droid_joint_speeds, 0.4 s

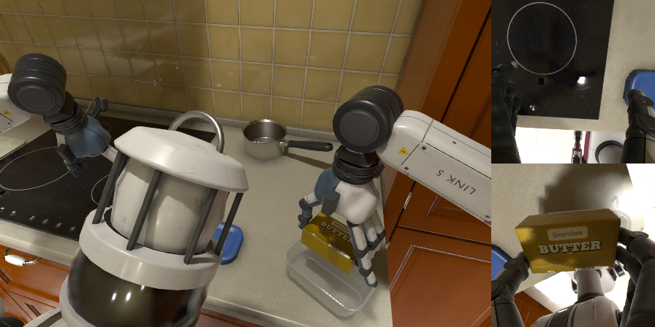R joints 164 47 89 111 129 104 8, 520 -190 1019, -5 3 -100, -47 -88 0, 95, tips 0 -59 145, 23 53 147, 0 53 147, -23 84 143. L joints 170 62 88 117 111 104 -33, 559 290 1041, 30 0 -95, 0 -100 0, 126, tips 0 76 145, 23 -74 147, 0 -74 147, -23 -74 147. Torso joints 23. Camera 166 -148 1436, 76 24 -60, 29 -96 -2

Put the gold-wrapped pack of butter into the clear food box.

[-0.12, 0.05, 0.22, 0.17, 0.04, 0.04, 0.23, 0.37, 0.000, 0.000, 0.000, 0.000, 0.000, 0.000, 0.000, 0.000, 0.000, 0.000, 0.000, 0.000, -0.01, 0.00, -0.01, 0.00, -0.01, -0.01, 0.00, 0.00, 0.000, 0.000, 0.000, 0.000, 0.000, 0.000, 0.000, 0.000, 0.000, 0.000, 0.000, 0.000, 0.003]
